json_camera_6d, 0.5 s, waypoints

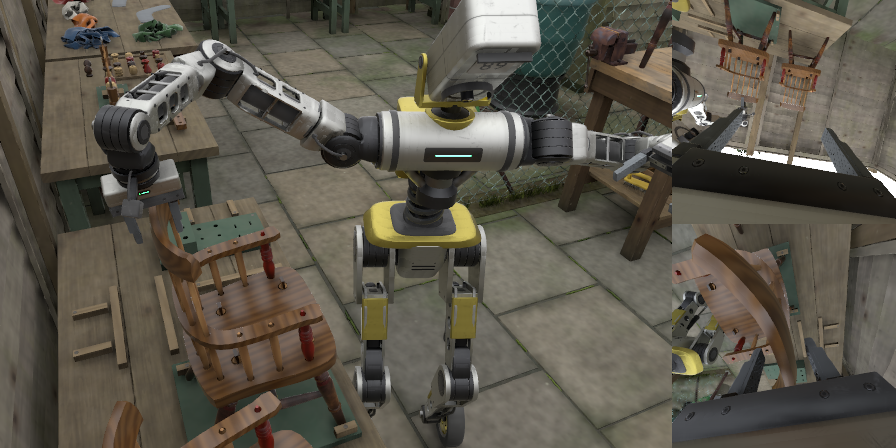R -299 9 916, 0 68 73, -92 28 -26, 56. L 572 -64 1003, -85 50 -16, 45 53 -72, 110. Base. Camera 1089, 3 -81 -58
{"right": {"position": [-0.299, 0.009, 0.916], "rotation": [0.387, 0.674, -0.630, -0.922, 0.283, -0.264], "gripper": 0.056}, "left": {"position": [0.572, -0.064, 1.003], "rotation": [0.278, 0.682, 0.677, 0.449, 0.530, -0.719], "gripper": 0.110}, "base": [0.000, 0.000, 0.000]}

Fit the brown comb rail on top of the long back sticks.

{"right": {"position": [-0.295, -0.037, 0.892], "rotation": [0.388, 0.673, -0.629, -0.922, 0.285, -0.264], "gripper": 0.056}, "left": {"position": [0.572, -0.064, 1.003], "rotation": [0.278, 0.682, 0.676, 0.449, 0.530, -0.719], "gripper": 0.110}, "base": [0.000, 0.000, 0.000]}
